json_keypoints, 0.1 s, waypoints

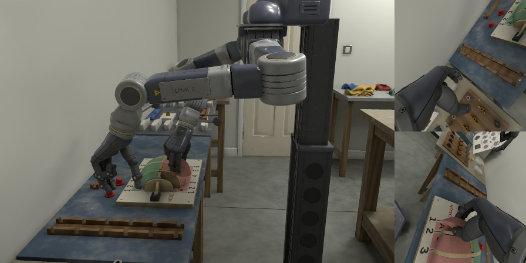R 338 64 91, 12 -15 -98, 36 93 -10, 21, tips 16 26 125, 24 62 126, 6 62 125, -10 43 56, -22 42 51. L 414 458 201, -25 8 -97, -91 33 26, 66, tips 15 -6 124, 24 -87 126, 6 -88 125, -10 -40 66, -21 -39 60. Base. Camera 171 1220 553, 8 -96 -27, -100 -9 -1
{"right": {"points": [323.4, 82.0, 208.6, 331.2, 45.2, 92.9, 345.7, 83.0, 89.0], "thumb": [16.3, 26.2, 124.8], "index": [23.9, 61.9, 125.8], "middle": [6.2, 61.8, 125.5], "ring": [-10.0, 43.2, 55.7], "little": [-21.7, 41.6, 50.6]}, "left": {"points": [443.3, 448.3, 317.2, 374.7, 472.8, 212.5, 452.9, 443.9, 190.1], "thumb": [15.1, -6.1, 124.4], "index": [23.6, -87.1, 125.7], "middle": [6.2, -87.7, 125.0], "ring": [-9.9, -40.0, 65.8], "little": [-21.4, -39.3, 59.9]}, "base": [0.0, 0.0, 0.000]}

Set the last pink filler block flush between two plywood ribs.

{"right": {"points": [323.8, 83.3, 188.5, 333.7, 51.8, 72.3, 343.1, 76.4, 69.5], "thumb": [16.4, 37.7, 121.4], "index": [22.6, 54.6, 123.7], "middle": [6.3, 56.8, 123.4], "ring": [-10.3, 42.6, 55.9], "little": [-21.2, 41.1, 51.5]}, "left": {"points": [443.0, 447.1, 318.0, 374.6, 472.5, 213.4, 452.8, 443.3, 190.9], "thumb": [15.3, -6.0, 124.4], "index": [23.6, -87.1, 125.6], "middle": [6.2, -87.2, 125.0], "ring": [-9.9, -40.0, 64.9], "little": [-21.3, -39.3, 59.4]}, "base": [-0.1, -0.4, 0.000]}
